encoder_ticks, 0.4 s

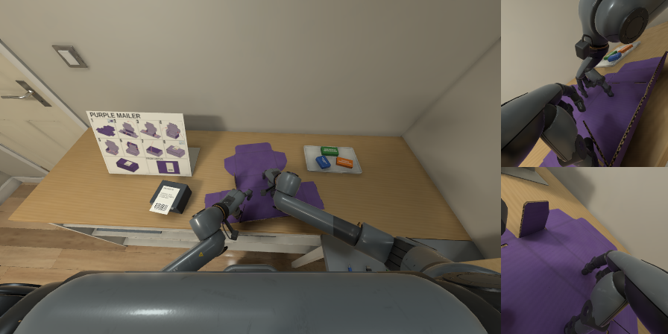R joints 15 36 -57 100 2 -52 56, 503 -87 17, 1 1 -100, 97 24 1, 57, tips 17 -4 123, 28 95 125, 6 43 75, -13 40 67. L joints -15 33 -49 118 -15 -32 42, 385 27 61, 18 -27 -95, -87 41 -28, 28, tips 17 -16 108, 27 -77 109, 6 -44 75, -13 -40 67. Torso joints 766. Base. Head 0 55. Camera 118 0 711, 58 0 -82, 0 -100 0
2219,2463,1397,3187,2068,1456,2690,57,17,-4,123,28,95,125,6,43,75,-13,40,67,1878,2421,1487,3385,1872,1679,2530,28,17,-16,108,27,-77,109,6,-44,75,-13,-40,67,766,0,0,2048,2049,2673

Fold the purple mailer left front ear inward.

2211,2451,1387,3155,2055,1466,2698,42,23,4,125,26,79,126,6,43,75,-13,40,67,2137,2581,1316,3349,2167,1809,2420,28,17,-16,107,27,-77,109,6,-43,75,-13,-40,67,765,0,0,2048,2049,2673
